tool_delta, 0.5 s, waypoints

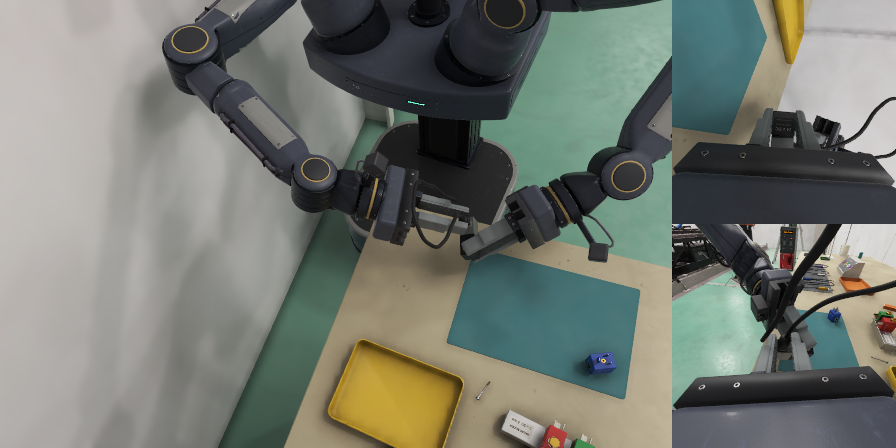R 63 693 387, 94 27 -22, -19 -13 -97, 18. L 83 725 351, -90 33 -30, -31 -94 -12, 29. Camera 1648, -15 86 49, 98 18 0

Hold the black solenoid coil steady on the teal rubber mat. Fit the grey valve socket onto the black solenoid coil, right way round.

R497507499502499512482 L492503502499495500472
